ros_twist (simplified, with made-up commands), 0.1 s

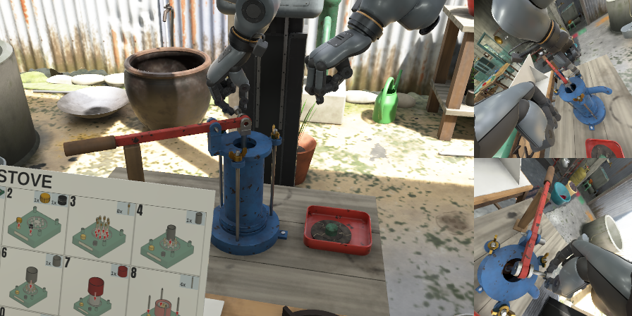R 461 -24 300, -22 28 -93, 4 -96 -29, 1, tips 17 34 124, 25 59 125, 6 45 64, -14 42 56. L 507 153 349, 2 0 -100, -47 88 -1, 0, tips 23 -43 81, 24 -48 124, 6 -44 75, -13 -40 67. Base. Camera 1312 126 685, -85 -15 -51, -17 98 0

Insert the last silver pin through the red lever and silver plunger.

right_twist: {linear: {x: 0.028, y: 0.003, z: 0.004}, angular: {x: 0.00, y: 0.00, z: 0.00}}
right_gripper: {position: 0.000}
right_thumb: {thumb_x: 0.000, thumb_y: 0.000, thumb_z: 0.000}
right_index: {index_x: 0.000, index_y: 0.000, index_z: 0.000}
right_middle: {middle_x: 0.000, middle_y: 0.000, middle_z: 0.000}
right_ring: {ring_x: 0.000, ring_y: 0.000, ring_z: 0.000}
left_twist: {linear: {x: 0.000, y: 0.000, z: 0.000}, angular: {x: 0.00, y: 0.00, z: 0.00}}
left_gripper: {position: 0.000}
left_thumb: {thumb_x: 0.000, thumb_y: 0.000, thumb_z: 0.000}
left_index: {index_x: 0.000, index_y: 0.000, index_z: 0.000}
left_middle: {middle_x: 0.000, middle_y: 0.000, middle_z: 0.000}
left_ring: {ring_x: 0.000, ring_y: 0.000, ring_z: 0.000}
cmd_vel: {linear: {x: 0.000, y: 0.000}, angular: {z: 0.00}}
